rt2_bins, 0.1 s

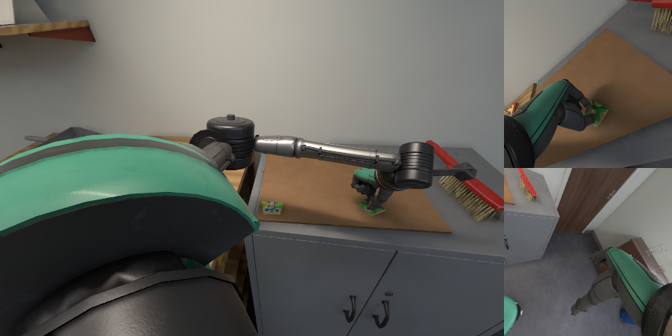R 319 -300 1205, 0 0 -100, 100 0 0, 96, tips 15 -12 123, 21 106 124, 4 106 125, -13 107 122, -28 104 102. L 521 278 932, 0 1 -100, -58 -81 -1, 2, tips 15 -33 125, 16 -56 126, 7 -43 73, -10 -41 65, -22 -39 59. Base. Head 60 35. Camera 78 76 1360, 36 71 -60, 86 -50 -7

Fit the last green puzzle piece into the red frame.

0 128 128 128 128 128 128 0 128 128 128 128 128 128 128 128 128 128 128 128 128 128 128 128 128 129 128 128 128 255 128 127 128 128 129 128 128 128 128 128 128 128 128 128 128 128 128 128 128 128
